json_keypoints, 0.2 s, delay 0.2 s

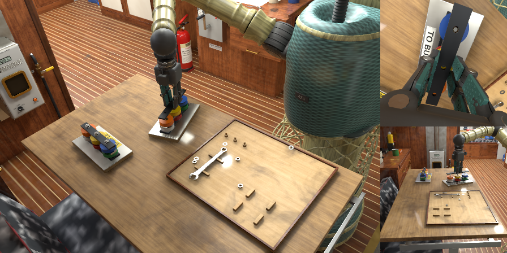R 615 -265 954, 0 0 -100, -47 88 0, 26. Camera 1128 587 1653, -43 -63 -64, -78 62 -9
{"arm": {"points": [615.5, -264.7, 1074.4, 626.0, -285.3, 954.5, 604.5, -245.2, 954.4]}}

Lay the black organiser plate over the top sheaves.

{"arm": {"points": [615.5, -265.0, 1065.3, 624.2, -282.1, 945.3, 606.3, -248.9, 945.2]}}
